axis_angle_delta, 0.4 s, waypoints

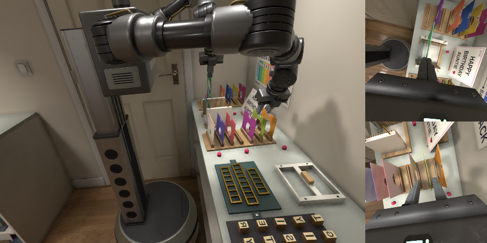R 587 -121 164, -2 48 -88, 100 3 0, 32. L 401 126 276, 0 34 -94, 100 0 0, 0. Base. Camera 235 -813 515, 0 88 -47, 100 -5 -8

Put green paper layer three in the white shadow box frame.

right position: 0.0 0.2 0.0; rotation: -0.89 -0.40 -0.23 0.2
left position: -0.3 -1.0 -2.9; rotation: -0.94 0.33 0.06 0.3
